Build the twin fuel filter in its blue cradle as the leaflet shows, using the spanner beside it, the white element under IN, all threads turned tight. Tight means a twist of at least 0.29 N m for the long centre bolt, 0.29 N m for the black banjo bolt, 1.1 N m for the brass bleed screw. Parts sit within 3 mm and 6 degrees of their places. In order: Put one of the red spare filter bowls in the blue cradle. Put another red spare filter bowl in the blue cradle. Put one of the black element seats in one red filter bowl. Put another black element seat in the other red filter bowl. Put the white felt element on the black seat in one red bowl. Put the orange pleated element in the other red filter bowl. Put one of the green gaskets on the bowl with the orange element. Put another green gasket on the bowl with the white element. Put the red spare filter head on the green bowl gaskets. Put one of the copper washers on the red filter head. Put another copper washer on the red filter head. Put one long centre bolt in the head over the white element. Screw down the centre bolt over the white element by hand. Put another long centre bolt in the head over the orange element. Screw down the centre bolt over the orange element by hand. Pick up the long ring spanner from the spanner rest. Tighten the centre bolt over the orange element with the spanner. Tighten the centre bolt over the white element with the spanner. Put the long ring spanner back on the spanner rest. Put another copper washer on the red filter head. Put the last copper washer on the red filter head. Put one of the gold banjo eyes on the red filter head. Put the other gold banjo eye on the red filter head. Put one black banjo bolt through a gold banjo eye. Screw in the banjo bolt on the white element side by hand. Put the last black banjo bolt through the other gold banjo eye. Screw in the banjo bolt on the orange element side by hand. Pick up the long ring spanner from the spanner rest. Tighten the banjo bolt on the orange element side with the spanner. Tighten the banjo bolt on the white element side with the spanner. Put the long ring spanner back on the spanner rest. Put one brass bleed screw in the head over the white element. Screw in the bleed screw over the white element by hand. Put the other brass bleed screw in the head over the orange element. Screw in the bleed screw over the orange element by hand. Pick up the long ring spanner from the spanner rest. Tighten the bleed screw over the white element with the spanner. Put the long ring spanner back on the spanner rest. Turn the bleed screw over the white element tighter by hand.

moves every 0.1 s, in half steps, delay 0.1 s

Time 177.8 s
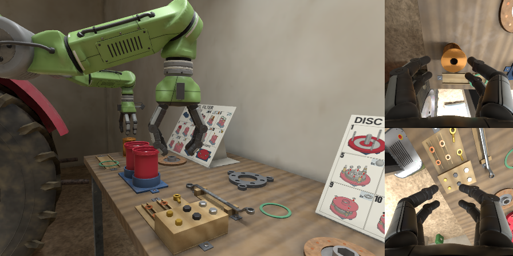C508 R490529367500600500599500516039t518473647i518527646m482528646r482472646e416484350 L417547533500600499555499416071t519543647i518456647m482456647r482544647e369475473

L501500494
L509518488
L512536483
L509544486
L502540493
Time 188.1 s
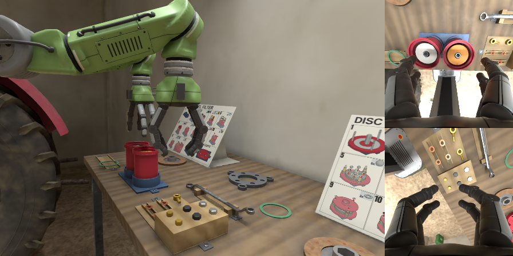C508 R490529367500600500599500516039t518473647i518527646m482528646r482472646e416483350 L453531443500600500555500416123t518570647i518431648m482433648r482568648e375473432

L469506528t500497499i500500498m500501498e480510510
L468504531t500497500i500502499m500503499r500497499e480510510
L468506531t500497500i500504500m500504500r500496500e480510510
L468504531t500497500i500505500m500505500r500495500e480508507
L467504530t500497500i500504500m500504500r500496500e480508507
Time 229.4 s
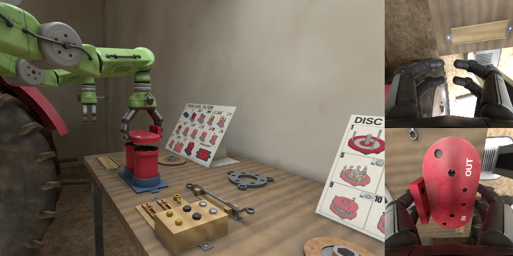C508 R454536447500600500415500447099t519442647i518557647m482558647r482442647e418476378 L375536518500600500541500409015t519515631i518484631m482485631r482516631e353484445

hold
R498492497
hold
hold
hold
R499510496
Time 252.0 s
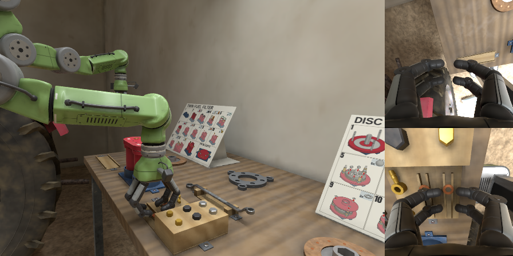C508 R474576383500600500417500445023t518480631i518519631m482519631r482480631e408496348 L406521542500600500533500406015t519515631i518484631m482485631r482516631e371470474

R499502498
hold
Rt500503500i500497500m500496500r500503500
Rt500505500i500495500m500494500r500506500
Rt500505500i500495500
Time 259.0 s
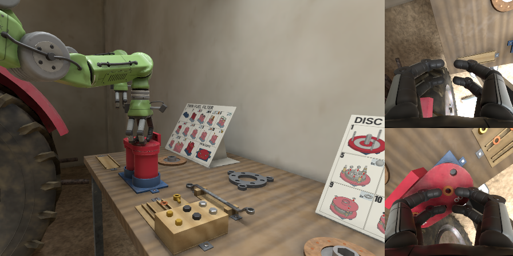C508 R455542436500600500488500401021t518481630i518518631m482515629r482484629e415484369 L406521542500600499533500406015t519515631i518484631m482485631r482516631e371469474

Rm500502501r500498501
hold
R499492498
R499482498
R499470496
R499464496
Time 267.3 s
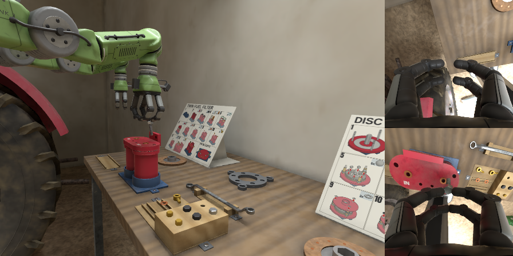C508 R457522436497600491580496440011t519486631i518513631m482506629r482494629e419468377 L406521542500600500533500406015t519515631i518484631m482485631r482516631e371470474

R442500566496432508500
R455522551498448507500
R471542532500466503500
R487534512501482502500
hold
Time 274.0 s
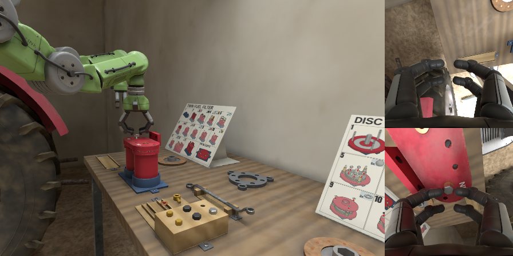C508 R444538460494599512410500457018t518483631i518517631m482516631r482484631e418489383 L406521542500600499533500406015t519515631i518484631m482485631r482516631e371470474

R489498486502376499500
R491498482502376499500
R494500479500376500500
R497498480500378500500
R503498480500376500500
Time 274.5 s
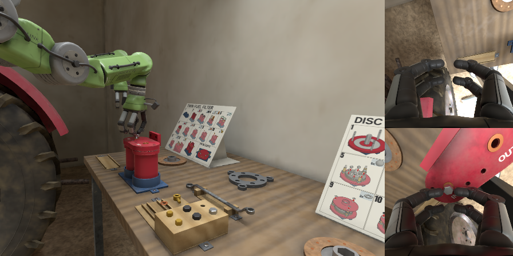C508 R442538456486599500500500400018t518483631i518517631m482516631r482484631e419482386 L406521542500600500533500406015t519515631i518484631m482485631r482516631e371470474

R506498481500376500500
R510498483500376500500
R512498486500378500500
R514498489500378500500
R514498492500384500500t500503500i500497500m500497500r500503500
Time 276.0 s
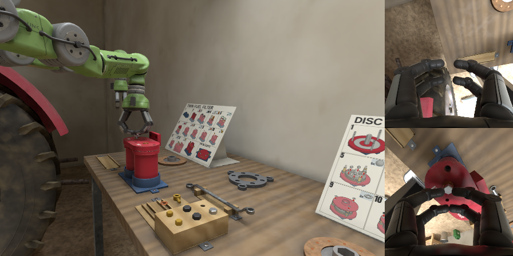C508 R446538452500599486600500498011t518486631i518513631m482506630r482494630e418473388 L406521542500600499533500406015t519515631i518484631m482485631r482516631e371470474

R492500499500550500500t500505498m500496498r500504498e506494505
R486500501500594500500t500506497i500491496m500495497r500505497
R485500504500618500500i500490495m500494497r500506497
R486500508500622500500
R490500510500624500500t500507496i500488494m500493496r500507496
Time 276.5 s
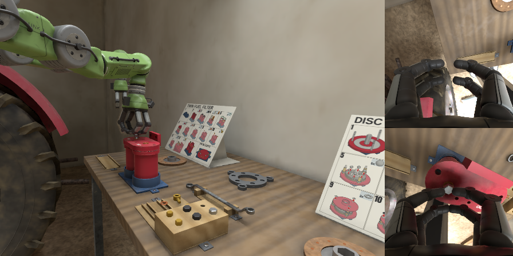C508 R443538453490599490569500428011t518486631i518513631m482506629r482494629e419476388 L406521542500600500533500406015t519515631i518484631m482485631r482516631e371469474

R491500512500624500500
R495500514500624500500t501508495i500487493m500492495r500508495
R498500514500624500500
R504500515500624500500
R507500512500624500500
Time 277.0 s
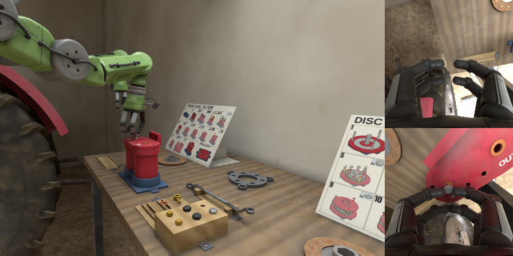C508 R442538458488599506454500411011t519486631i518513631m482506629r482494629e419485385 L406521542500600499533500406015t519515631i518484631m482485631r482516631e371469474

R510500510500622500500
R513502508500622500500
R515502504500624500500
R516500501500616500500t500506497i500490495m500494497r500506497
R510500497500574500500t500502499i500497499m500498499r500502499
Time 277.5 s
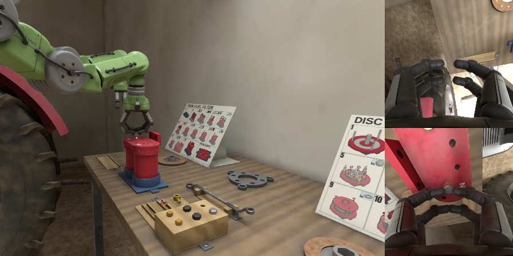C508 R446538461498599514401500489011t519486631i518513631m482506629r482494629e417490382 L406521542500600499533500406015t519515631i518484631m482485631r482516631e371469474

Rt500499500i500501500m500501500r500499500
Rt500498500
R499500496500500500500t500497500i500502500m500502500r500498500
Rt500497500i500503500m500502500r500498500
R499500498t500496500i500506500m500507500r500493500
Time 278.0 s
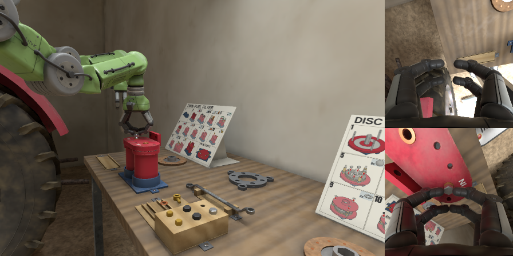C508 R446538461500599514400500501015t519484631i518515632m482508630r482492630e417491382 L406521542500600500533500406015t519515631i518484631m482485631r482516631e371469474

Rt500499500i500503500m500508501r500492501
Ri500501500
Rm500504501r500496501
Ri500499499
Ri500499499
Rm500501500r500499500
hold
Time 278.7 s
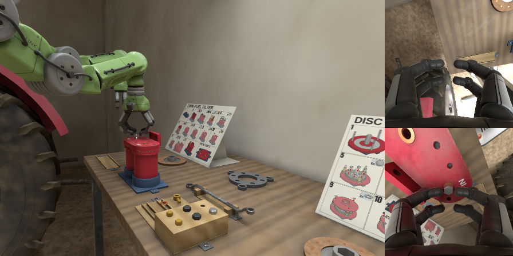C508 R446538461500599514400500501018t519483631i518517631m482516631r482484631e417491382 L406521542500600500533500406015t519515631i518484631m482485631r482516631e371469474

hold
R492498496502450499500
R485498494502400499500
R484498489500380500500
R486498488500378500500
R489498486500376500500
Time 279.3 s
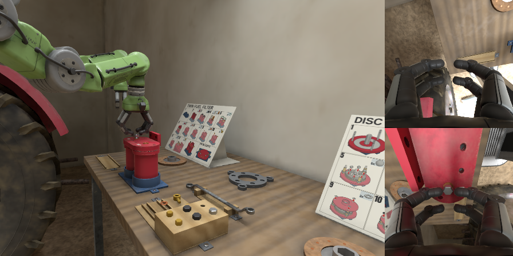C508 R443538459490599510429500430018t519483631i518517631m482517631r482483631e418488383 L406521542500600500533500406015t519515631i518484631m482485631r482516631e371469474

R492498483500376500500
R496498481501376502500
R497498480501376502500
R502498479500378500500
R506498481500378500500
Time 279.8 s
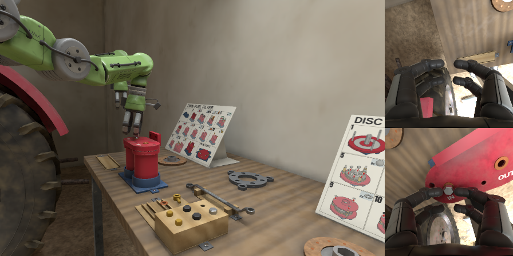C508 R442538455487599495532500405018t519483631i518517631m482517631r482483631e419481387 L406521542500600499533500406015t519515631i518484631m482485631r482516631e371469474

R510498483500376500500
R512498486500376500500
R514498489500376500500
R514498492501384502500t499503500i500497500m500497500r500503500
R509498496500426500500t499506500i500495500m500495500r500505500
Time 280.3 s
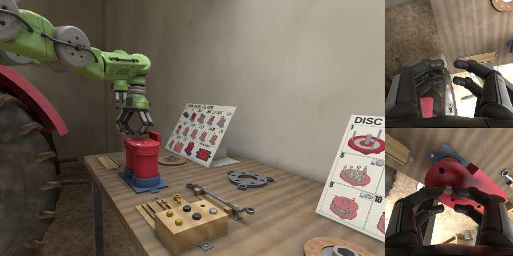C508 R446538452498599486599500486017t519483631i518517630m482516631r482484631e418474388 L406521542500600499533500406015t519515631i518484631m482485631r482516631e371469474

R502498496500472500500m500495500r500505500
R500498497t500501500i500495500m500495500r500505500
Rt500498499i500500499m500495500r500505500
Rm500495500r500505500
Ri500501500m500495500r500505500
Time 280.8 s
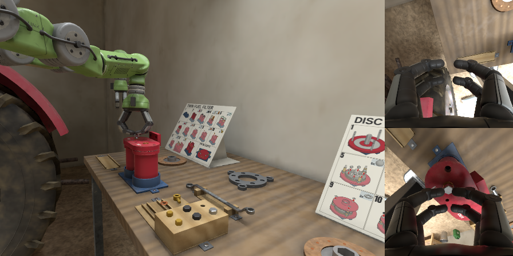C508 R446538452500599486600500499012t518485631i518513630m482509631r482491631e418473388 L406521542500600500533500406015t519515631i518484631m482485631r482516631e371469474

Rt500501500m500497500r500503500
Rt500504499i500495499m500497498r500503498
Rt500507497i500491496m500493495r500507495
Rt500505498i500493497m500495496r500505496
hold
R498500497500508500500i500492496m500495497
R492500499502550499500t500505497r500505497
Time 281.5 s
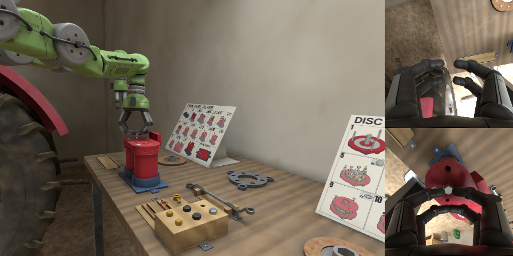C508 R446538452499599486600500496011t518486631i518513631m482506629r482494629e418473388 L406521542500600500533500406015t519515631i518484631m482485631r482516631e371469474

R487500500502594499500t500506497i500491495m500494496r500506496
R485500504500618500500e507510500 Le502502503
R486500508498624501500t500507496i500489494m500492495r500508495
R488500511500624500500
R491500512500624500500
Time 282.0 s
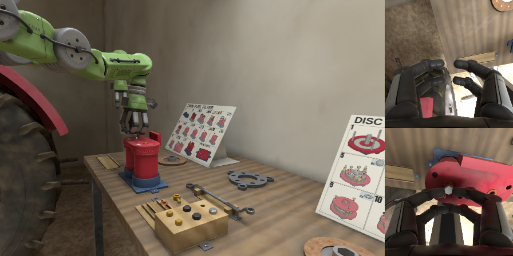C508 R442538454488599493551500414011t518486631i518513631m482506629r482494629e419478387 L405521542500600499533500406015t519515631i518484631m482485631r482516631e371470474

R495500514500624500500
R500500513500624500500
R502500513500624500500
R507500512500622500500
R510500510500622500500
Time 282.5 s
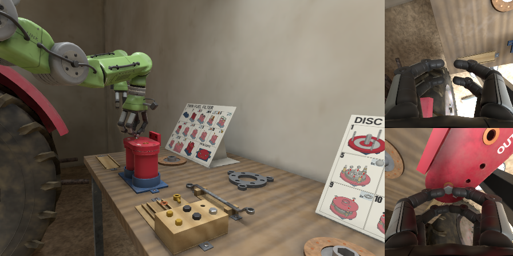C508 R442538459488599507445500416011t518486631i518513631m482506629r482494629e418486384 L406521542500600499533500406015t519515631i518484631m482485631r482516631e371470474

R513500508500624500500
R515500504500624500500
R516500501500616500500t500505497i500491495m500494496r500506496
R509500498500574500500t500502499i500497499m500498499r500502499
R503500498500528500500t500499500i500501500m500501500r500499500
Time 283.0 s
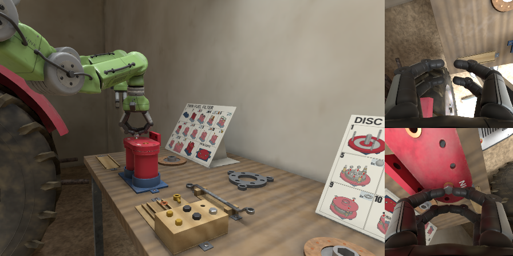C508 R446538461500599514400500499011t518486631i518513631m482506629r482494629e417491382 L405521542500600499533500406015t519515631i518484631m482485631r482516631e371470474

Rt500498500
Rt500497500i500503500m500502500r500498500
Rt500497500i500503500m500502500r500498500
Rt500496500i500505500m500506500r500494500
Rt500499500i500502500m500508501r500492501
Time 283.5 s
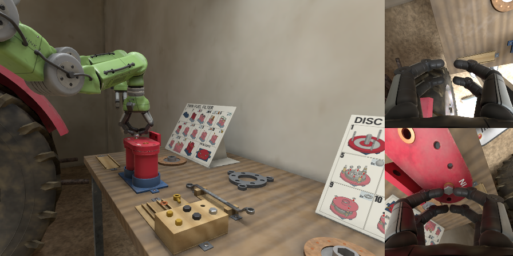C508 R446539461500599513400500501018t518483631i518517631m482509630r482491629e417491382 L406521542500600499533500406015t519515631i518484631m482485631r482516631e371470474

hold
Ri500499500m500505501r500495501
R498498497502492499500t501501500
R494498495500450500500
R487498492500406500500
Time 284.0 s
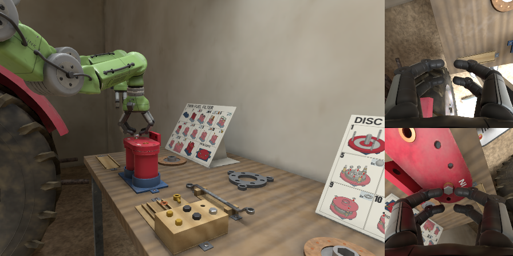C508 R446539461498599513401500487018t518483631i518517631m482516631r482484631e417491382 L406521542500600499533500406015t519515631i518484631m482485631r482516631e371470474

R486498491501382502500
R486498488501376502500
R489496486500376500500
R491498482502378499500
R493498480500378500500
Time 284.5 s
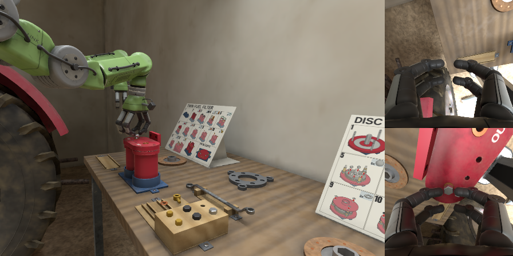C508 R442538458487599505466500406018t519483631i518517631m482517631r482483631e419485384 L406521542500600499533500406015t519515631i518484631m482485631r482516631e371470474

R497500480500376500500
R503498480501376502500
R506498481501376502500
R511498484500376500500
R512498486502376499500
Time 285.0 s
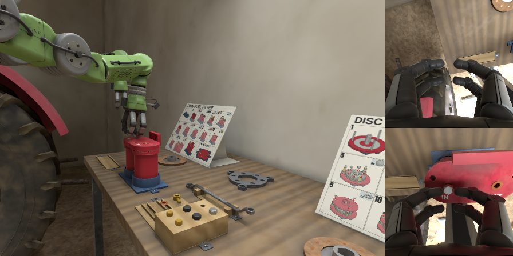C508 R443539453490599490570500429018t519483631i518517631m482517631r482483631e419478388 L406521542500600499533500406015t519515631i518484631m482485631r482516631e371470474

R513498490500378500500
R514498492500386500500t500503500i500497500m500497500r500503500
R511498494500426500500t500505500i500495500m500495500r500505500
Rt500505500i500495500m500495500
Rt500499500i500495500m500495500r500505500
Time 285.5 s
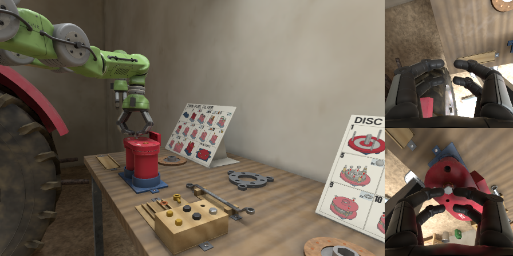C508 R446538452500599486600500499012t519486631i518514631m482512631r482487631e418473388 L405521542500600499533500406015t519515631i518484631m482485631r482516631e371470474

R499500496500500500500i500499500m500495500r500505500
Rm500495500r500505500
R498500497m500495500r500505500
Rt500501500i500499500m500497500r500503500
Rt500504499i500495498m500497498r500503498
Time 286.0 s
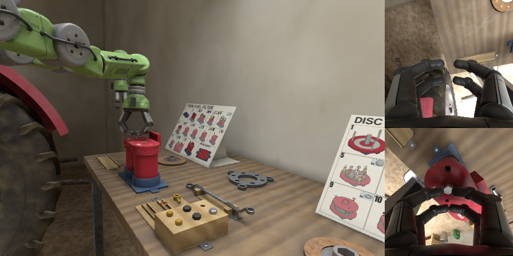C508 R446538452500599486600500499012t519485631i518513631m482507631r482493631e418473388 L406521542500600500533500406015t519515631i518484631m482485631r482516631e371470474

Rt500504498i500494497m500496497r500504497
Rt500505498i500492497m500495497r500505497
hold
Ri500491496m500495497r500505497
Rt500505497i500490495m500494497r500506497
Rt500506497i500489495m500493496r500506496
hold
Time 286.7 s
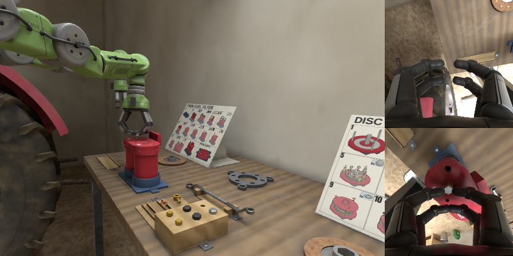C508 R446538452500599486600500499011t519486631i518513631m482506630r482494630e418473388 L406521542500600500533500406015t519515631i518484631m482485631r482516631e371470474

Rt500507496i500488493m500492495r500508495
R498500497500508500500
R492500499500550500500t500508496i500487493m500491495r500509495e505496504 Le502502503
R486500501500596500500
R484500505500618500500
R486500508500622500500
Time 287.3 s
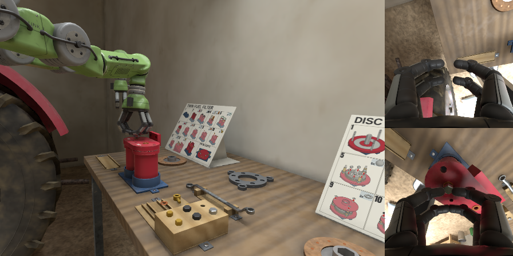C508 R444538452493599488589500455011t519486631i518513631m482506630r482494630e419475388 L406521542500600500533500406015t519515631i518484631m482485631r482516631e371470474

R488500511500624500500
R492500513500624500500
R495500514500624500500
R501500514500624500500
R504500515500624500500
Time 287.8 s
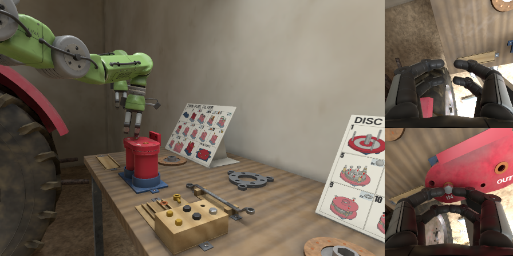C508 R442538457486599502487500401011t519486631i518513631m482506630r482494630e419483385 L406521542500600499533500406015t519515631i518484631m482485631r482516631e371470474

R507500512500624500500
R510500510500624500500
R513500508500624500500
R515502504500624500500
R516502501500614500500t500506497i500490495m500493496r500507496
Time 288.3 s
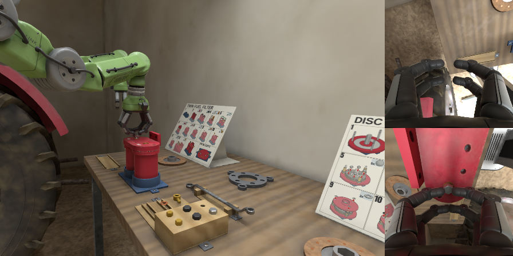C508 R444538460494599513409500459011t519486631i518513631m482506630r482494630e417490382 L406521542500600499533500406015t519515631i518484631m482485631r482516631e371470474

R510500497500574500500t500502499i500496499m500498499r500502499
Rt500499500i500501500m500501500r500499500
Rt500498500
Rt500497500i500503500m500502500r500498500
Rt500497500i500503500m500502500r500498500
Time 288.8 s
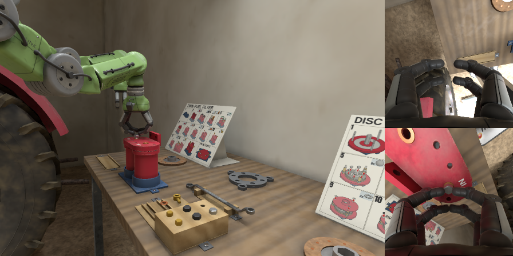C508 R446539461500599514400500501013t519485631i518514631m482507630r482493630e417491382 L406521542500600499533500406015t519515631i518484631m482485631r482516631e371470474

R499500498t500496500i500506500m500507500r500493500
Rt500499499i500503499m500508500r500492500
R499498498i500501499m500507500
hold
R498498497500492500500t499501500i500499500
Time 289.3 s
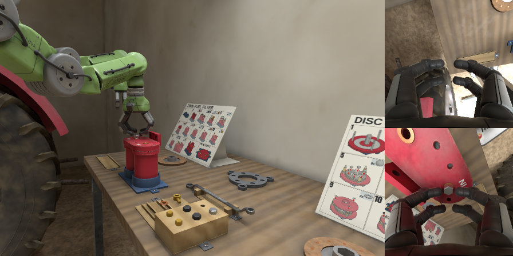C508 R446539461500599514400500501020t519482630i518518631m482515630r482485630e417491382 L406521542500600499533500406015t519515631i518484631m482485631r482516631e371470474

R494498495500450500500i500499500m500501500
R487498492500406500500r500499500
R484498489501382502500
R486498488501378502500
R489498486500376500500
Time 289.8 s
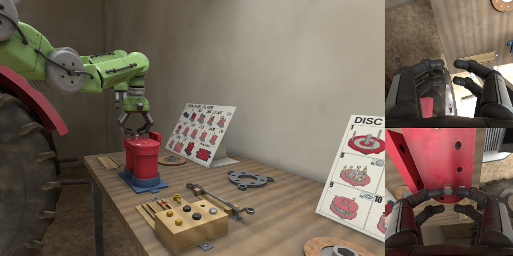C508 R443539459491599511421500438018t518483631i518517631m482516630r482483630e418488383 L406521542500600500533500406015t519515631i518484631m482485631r482516631e371470474

R492498483502376499500
R494498482503376500500
R497498480500378500500
R503498480500378500500
R506498481500376500500
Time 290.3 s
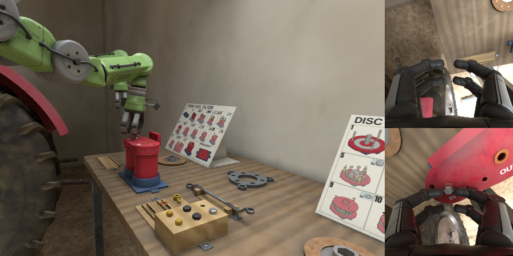C508 R442539455487599497521500402018t518483631i518517631m482516630r482483630e419481387 L406521542500600500533500406015t519515631i518484631m482485631r482516631e371470474

R510498483500376500500
R512498486500376500500
R513498490500376500500
R514498492500384500500t500503500i500497500m500498500r500502500
R510498493500426500500t500505500i500495500m500495500r500504500
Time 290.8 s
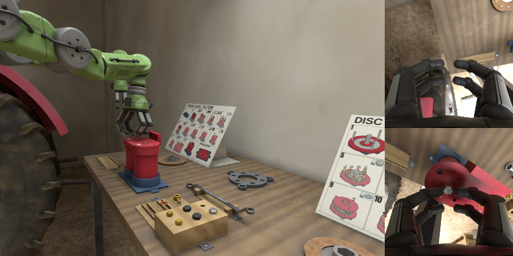C508 R445539452497599486597500477018t518483631i518517631m482516630r482483630e418474388 L406521542500600499533500406015t519515631i518484631m482485631r482516631e371470474

Ri500495500
Rt500504500i500495500m500495500r500504500
Rt500499500i500499500m500495501r500504501
Rm500495500r500504500
Ri500500499m500495500r500505500
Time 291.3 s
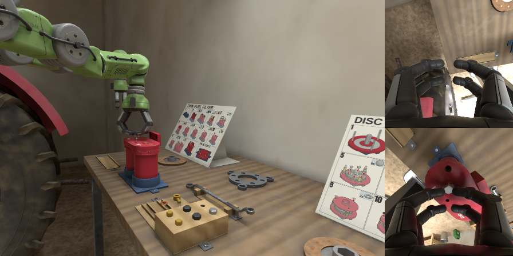C508 R446538452500599486600500499011t518486631i518513631m482510631r482489631e418474388 L406521542500600500533500406015t519515631i518484631m482485631r482516631e371470474

Rm500495500r500505500
Rr500505500
Rt500502499i500498499m500499499r500501499
Rt500505498i500493497m500495496r500505496
Rt500506498m500494496r500505496
R499500498500508500500i500492497r500506497
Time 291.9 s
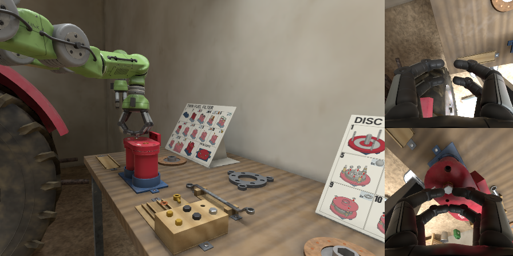C508 R446539452500599486600500498011t518486631i518513631m482505630r482493630e418474388 L406521542500600500533500406015t519515631i518484631m482485631r482516631e371470474

R492500499500548500500t500506497i500491496m500493496r500506497
R486500501500594500500i500490495r500507496e507504502 Le502502503
R485500504500618500500t500507496i500489494m500492495r500508495
R486500508500624500500
R490500510500624500500i500487493m500491494r500509494
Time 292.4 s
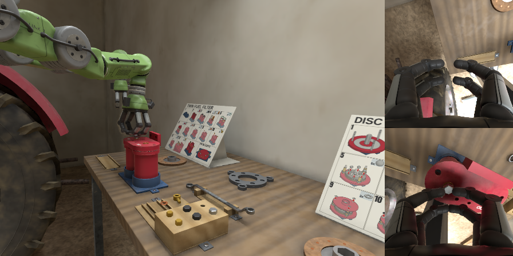C508 R443539453490599490569500428011t518487631i518514631m482505630r482493630e419477388 L406521542500600500533500406015t519515631i518484631m482485631r482516631e371470474

R491500512500624500500
R495500514500624500500
R501500514500624500500
R504500512500624500500
R507500512500622500500
